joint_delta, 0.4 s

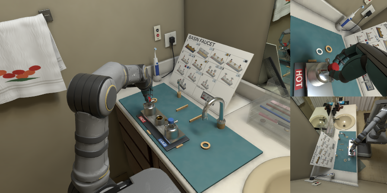R joints 74 11 30 105 -11 26 7, 401 -348 118, 2 -3 -100, 70 -71 4, 14, tips 13 26 104, 20 53 105, 5 50 105. Torso joints 451. Base. Camera -302 -14 630, 77 -35 -54, -47 -87 -11

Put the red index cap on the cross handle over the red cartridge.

R500497501495504508497486t501515496i499491497m500492497 B500500500
